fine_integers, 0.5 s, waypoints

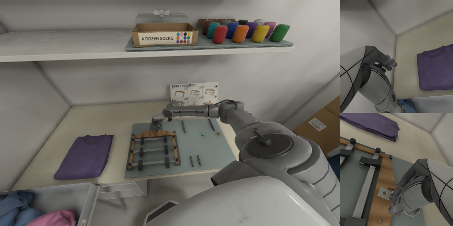R 627 -207 827, -13 10 -99, 63 78 0, 0, tips 19 45 123, 20 56 124, 7 48 70, -11 46 62. L 496 449 1171, 0 0 -100, -100 0 0, 104, tips 9 10 133, 25 -112 135, 6 -113 135, -11 -113 131. Base. Head -29 46. Camera 126 -38 1535, 61 -33 -72, -48 -88 0
62746,-20656,82715,-9939,-28136,-764,0,1866,4475,12265,2006,5647,12384,678,4838,6990,-1066,4579,6217,49599,44928,117137,22212,-22208,-33,10370,877,990,13309,2491,-11246,13485,647,-11257,13531,-1139,-11329,13127,0,0,0,-4993,7980

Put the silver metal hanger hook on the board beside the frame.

66890,-18944,80486,-5910,-28885,-646,29,2067,6484,11166,2306,3947,11284,678,4838,6790,-1066,4679,6117,49598,45028,117096,22196,-22197,-14,10370,877,990,13309,2492,-11246,13485,647,-11256,13531,-1140,-11329,13127,-8,0,1,-4989,7979
